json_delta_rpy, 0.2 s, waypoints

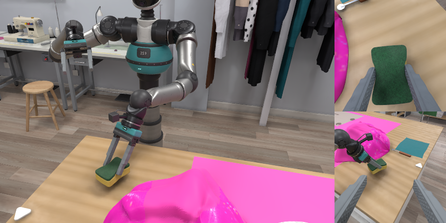R 421 -139 285, 77 45 -45, 48 -87 -5, 80. L 642 76 59, 54 -25 -81, -40 -92 1, 49. Camera 1210 372 601, -86 -19 -48, -23 97 2

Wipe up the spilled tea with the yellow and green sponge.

{"right": {"position": {"x": -0.2, "y": -0.2, "z": 0.0}}, "left": {"position": {"x": -30.2, "y": -24.3, "z": 20.0}, "rotation": {"roll": 0.2, "pitch": -0.1, "yaw": 4.6}, "grip": 0.60}}
